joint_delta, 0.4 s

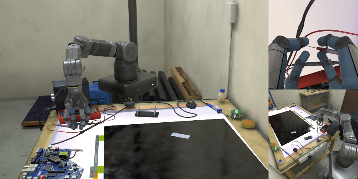R joints -83 -74 -106 61 113 -80 -28, 290 -588 21, 7 -4 -100, -98 21 -8, 29, tips 0 -22 147, 22 0 146, 0 23 147, -22 0 147. Camera 1369 -1386 617, -64 70 -32, 74 67 -3

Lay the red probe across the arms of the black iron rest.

R511486518494490555489501t500500500i500500500m500500500r500500500
